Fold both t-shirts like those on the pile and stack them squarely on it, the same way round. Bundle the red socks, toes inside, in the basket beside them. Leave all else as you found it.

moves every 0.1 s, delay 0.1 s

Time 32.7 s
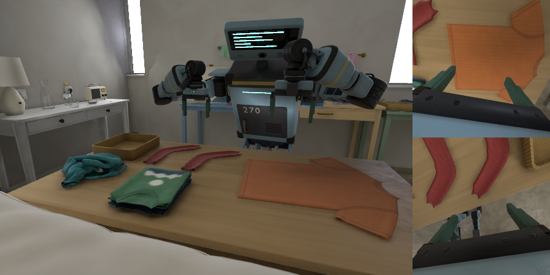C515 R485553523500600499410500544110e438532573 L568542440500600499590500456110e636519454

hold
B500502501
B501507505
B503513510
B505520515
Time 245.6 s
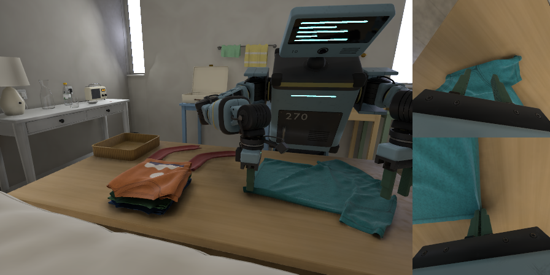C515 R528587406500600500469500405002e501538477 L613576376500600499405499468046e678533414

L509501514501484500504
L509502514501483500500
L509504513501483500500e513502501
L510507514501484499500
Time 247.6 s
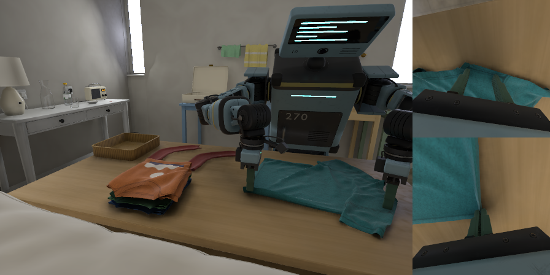C515 R528587406500600500469500405002e501538477 L621589388500600500435500424050e691542417

hold
L500502500
hold
hold
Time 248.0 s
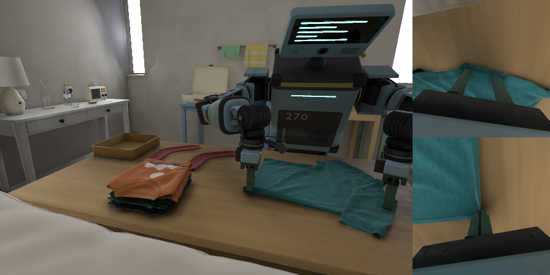C515 R528587406500600500469500405002e501538477 L621590388500600500435500424050e691543418

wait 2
L501501499
L503501498
L505501498
L506501497
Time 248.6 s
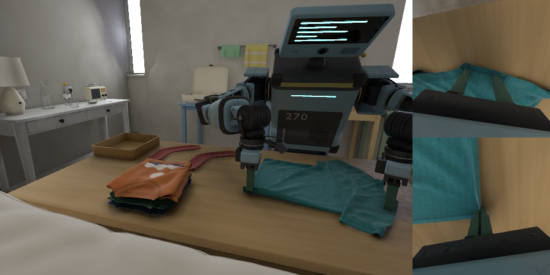C515 R528587406500600500469500405002e501538477 L622590388500600500435500424050e692543418

L506501497
L506501497
L506501498
L506502498
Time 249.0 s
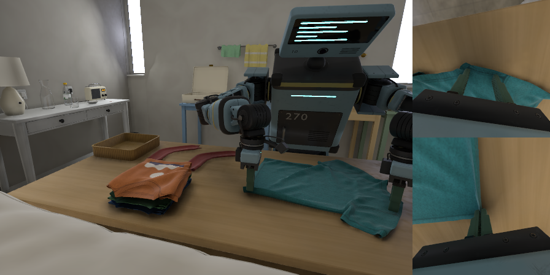C515 R528587406500600500469500405002e501538477 L625590387500600500435500424050e694542418

L506501497
L506501497
L506501497
L504501498
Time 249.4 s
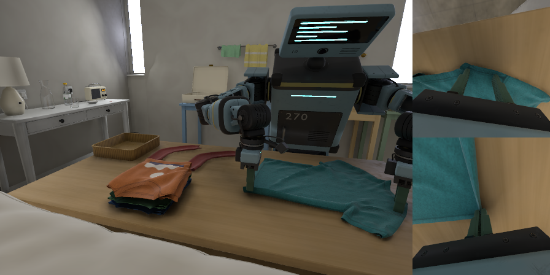C515 R528587406500600500469500405002e501538477 L627590386500600500435500424050e695542418

L503501499
hold
hold
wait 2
L500494500500499500497
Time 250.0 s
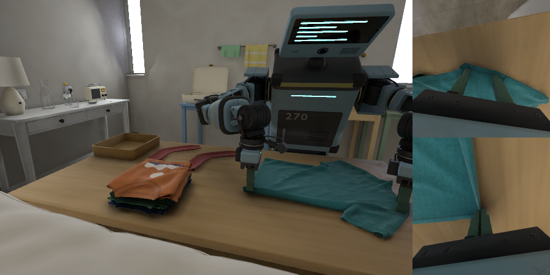C515 R528587406500600500469500405002e501538477 L628590385500600500435500424050e696542419

L500488500500498500490
L498481498500497500496
L496479497501496500500
L492483494500495500500
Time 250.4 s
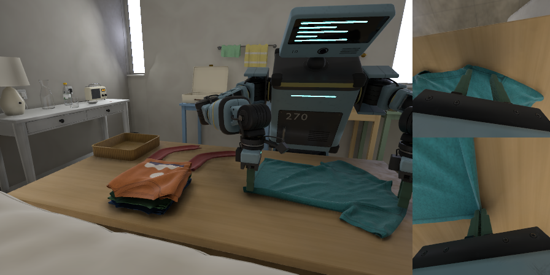C515 R528587406500600500469500405002e501538477 L628585385500600500437500422043e696540418

L488489490499495500496
L483493486499494501500
L478495483499494501494
L475496480499494500500
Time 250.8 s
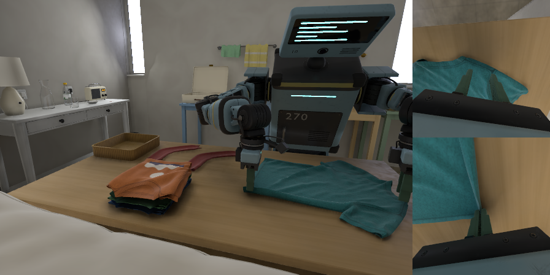C515 R528587406500600500469500405002e501538477 L623580381499600499444499417039e690538416

L474497480499494500497
L475498480498494501500
L476499481498495501500
L478502482499496500500
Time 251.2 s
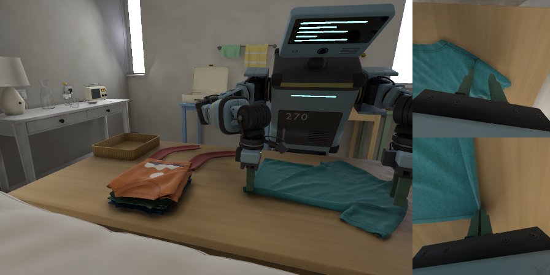C515 R528587406500600500469500405002e501538477 L612578372499600498451498413034e676535415

L479504482499496500500
L479506483500496500500
L480508484500497500500
L482509485499497500500
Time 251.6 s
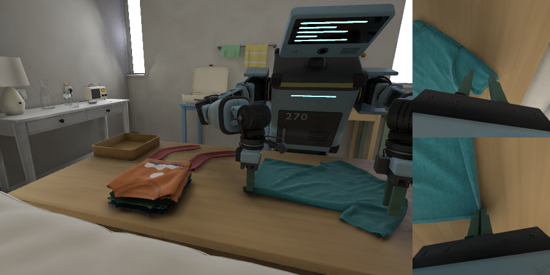C515 R528587406500600500469500405002e501538477 L602580364499600498457498410034e660532416

L485509487499497500500
L489507491
L493504494
L497502497
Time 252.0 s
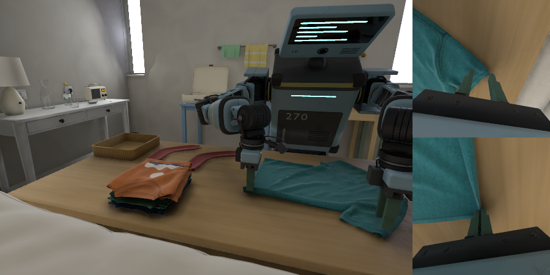C515 R528587406500600500469500405002e501538477 L595583359499600497460497408034e642528422

L499501499
L500500499500499500500
hold
hold
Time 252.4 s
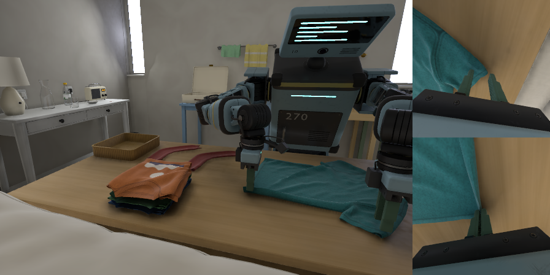C515 R528587406500600500469500405002e501538477 L595583358499600497461497408034e640528422

L500504500
L500508499
L500509499
L499508500499501501500
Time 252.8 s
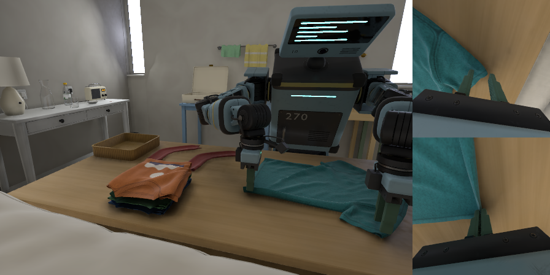C515 R528587406500600500469500405002e501538477 L595585358499600497461497408034e638528423

L500508500
R500500500 L501508499
L499505500
hold
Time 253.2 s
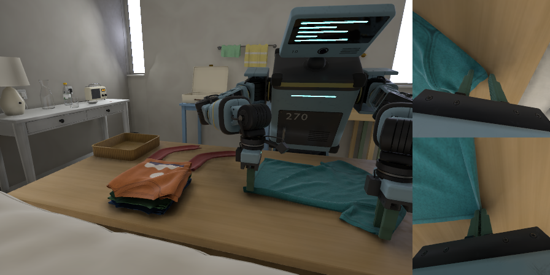C515 R528587406500600500469500405002e501538477 L595588358498600496461496408034e640531422

L500500500
hold
hold
hold
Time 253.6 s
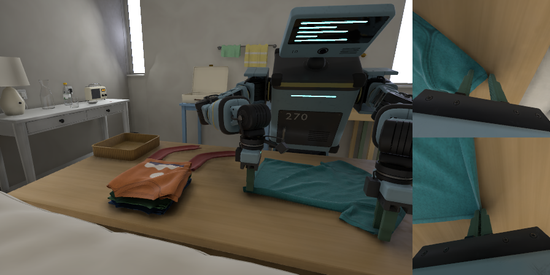C515 R528587407500600500469500405002e501538477 L595589358498600496460496408034e640531422

L500501500
L500502500
L500503500
hold
L500503500
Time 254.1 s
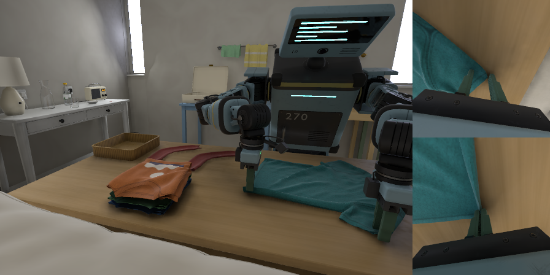C515 R528587407500600500469500405002e501538477 L595589358498600496460496408034e640531423

hold
hold
L500502500500500500493
hold
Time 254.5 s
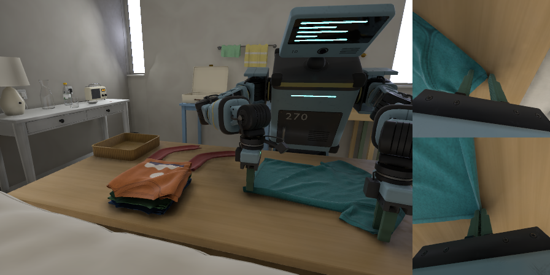C515 R528587407500600500469500405002e501538477 L595589358498600496460496408032e640531423

L501502501500500500496
L501503502
L501503502500500500495
L502502502
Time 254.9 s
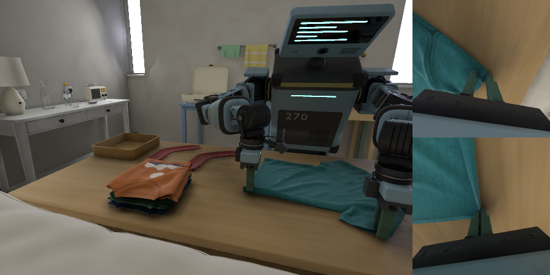C515 R528587407500600500469500405002e501538477 L595590359498600497460496408018e642532422

L502503502500500500495
L501503502
L501502502500500500496
L502503503
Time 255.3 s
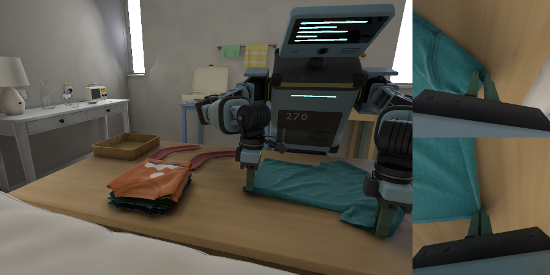C515 R528587407500600500469500405002e501538477 L595590359498600496460496408008e645533421

L502503502500500500497
L502503502
L501503503
L501503503
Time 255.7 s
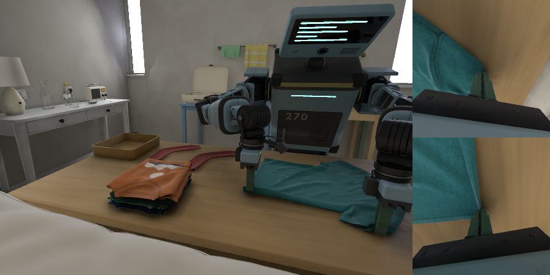C515 R528587407500600500469500405002e501538477 L596590360498600496460496408004e648534420

L502503502
hold
L501503501
hold
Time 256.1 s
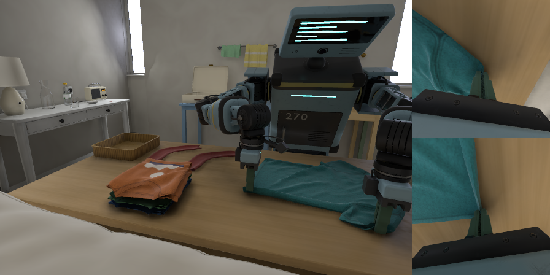C515 R528587407500600500469500405002e501538477 L596590361498600496460496408004e649535419

hold
hold
R500498500 L501498501500499500500
R500496500499501500500 L502493503500498500500
R501494501498501501500 L503486504499498500500
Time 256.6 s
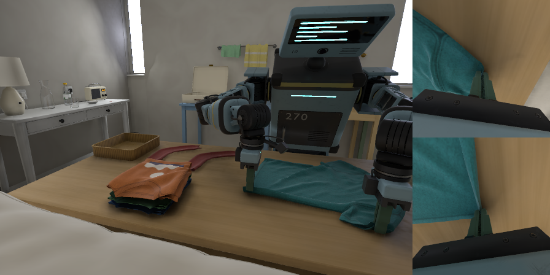C515 R528586407500600500469500405002e500538478 L596589361498600496461496408004e651535419

R501493503498501501500 L503481505499497500500
R502492503498501501500 L503480506499497500500
R501492503498502501500 L504481507499497500500
R501492503498501501500 L505481508498498501500
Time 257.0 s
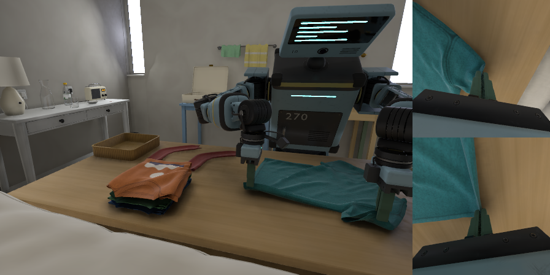C515 R528584407499600497467496406002e499537479 L597582363498600495464494407004e656534417

R501492504497501501500 L505482509498499501500
R502492505497500501500 L506483511498499501500
R502492505497500501500 L505482512498500501500
R502492505497500501500 L506482512498500500500
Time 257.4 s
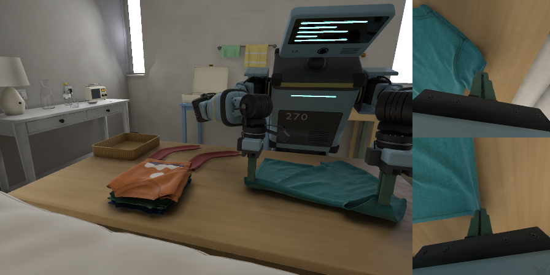C515 R529580409497600493466492406002e497536480 L600574368497600491467491406004e663533415

R502492506497500501500 L506483513498500500500
R502493507497500501500 L507485514498500501500
R503493507497500501500 L507486514498500501500e515496498
R502494507497500501500 L507487515498500501500e514495498
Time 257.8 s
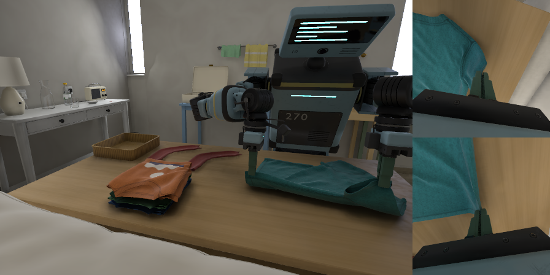C515 R530576412495599487466486407002e494536483 L603566374496599487467486407004e672532414

R502495507497500501500 L506488515498500501500e516493499
R503496508496500501500 L507490516498500501500e517490499
R503496509496500501500 L507491517497500501500e517493500
R504496511497500501500 L507491518497500501500e515496500
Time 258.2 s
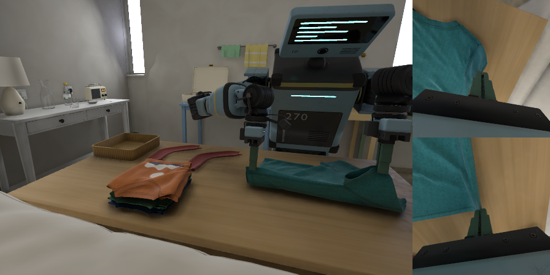C515 R531574415493598482467481408002e492535486 L605562380494599484467483407004e677529414

R504496511497500501500 L507492518497500501500e514493500
R503497511496500501500 L508493519497500501500e517491501
R503497511496500501500 L508493520497500501500e515491501
R503498511496500501500 L508495520497500501500
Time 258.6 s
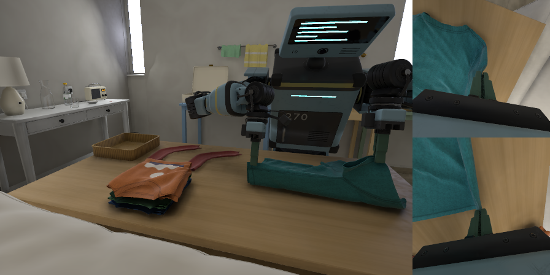C515 R533572419492597477467475409002e490535489 L608558388492597479467477408004e684526414

R504499511496500502500 L507497520497500501500
R503500510496500502500 L507499519497500501500
R503501510497500501500 L507501519497500501500e512496502
R503501509496500501500 L507503519497500501500e513491502
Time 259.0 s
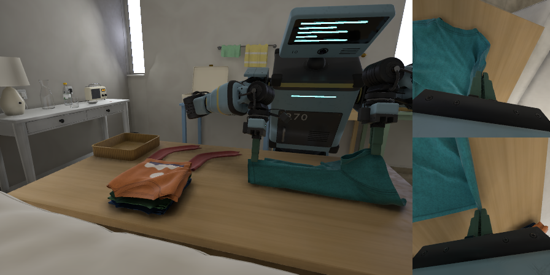C515 R535572424489595471468469411002e488536493 L612556397491596474468472409004e690526415

R503502509496500501500 L507505519497500501500e512495502
R503504509496500502500 L507508519497500501500e509503502
R503505508496500502500 L507510519497500501500e508505503
R503506508496500501500 L507511518498500501500e506505503
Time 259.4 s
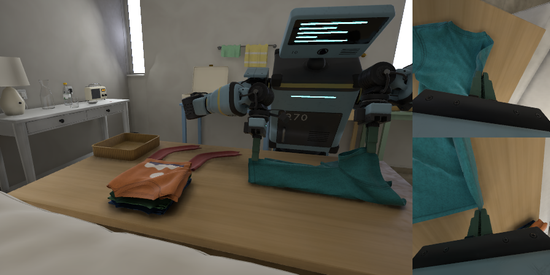C515 R536573429487592464469462413002e486537496 L615559407489594468469467411004e696525416

R502506507496500501500 L506511517497500501500e506505502
R502507507496500502500 L506513517497500501500
R502505506496500502500 L505513516498500501500
R502506505496500501500 L505514515498500501500
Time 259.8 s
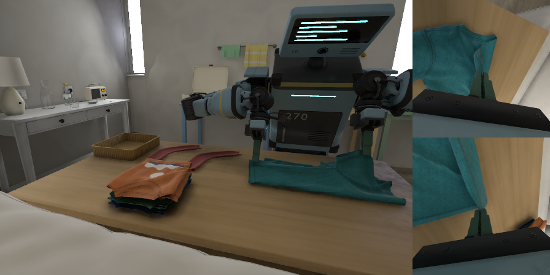C515 R537575431485590459469457415002e485539498 L618564413487593465469463413004e698527417

R501507504496500501500 L505515515497500500500
R501508504496500501500 L505516514497500500500
R501509504496500501500 L505517512498500501500
R501510503496500502500 L504519509498500501500
